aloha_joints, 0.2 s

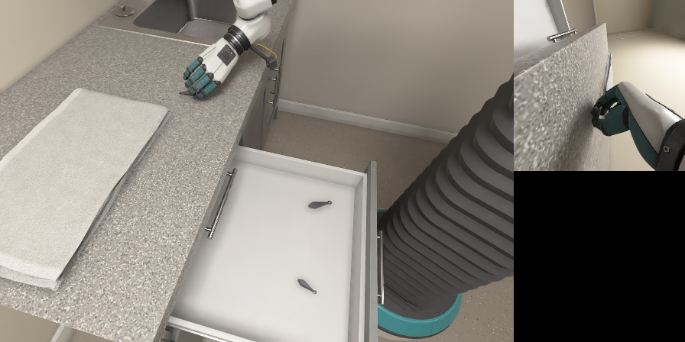R joints -13 73 52 158 -31 -137, 365 -743 310, 49 -52 -70, 83 53 18, 10, tips 14 35 124, 21 62 126, 4 58 124, -12 54 122, -28 57 109. Torso joints 429. Camera 710 -259 763, -46 -36 -81, -66 75 4
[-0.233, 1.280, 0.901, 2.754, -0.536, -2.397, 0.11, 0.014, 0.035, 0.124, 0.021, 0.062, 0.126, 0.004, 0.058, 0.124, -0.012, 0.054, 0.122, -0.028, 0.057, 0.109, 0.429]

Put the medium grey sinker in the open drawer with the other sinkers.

[-0.225, 1.321, 0.870, 2.765, -0.625, -2.384, 0.00, 0.015, 0.045, 0.121, 0.021, 0.051, 0.123, 0.004, 0.057, 0.124, -0.012, 0.055, 0.122, -0.027, 0.056, 0.109, 0.429]
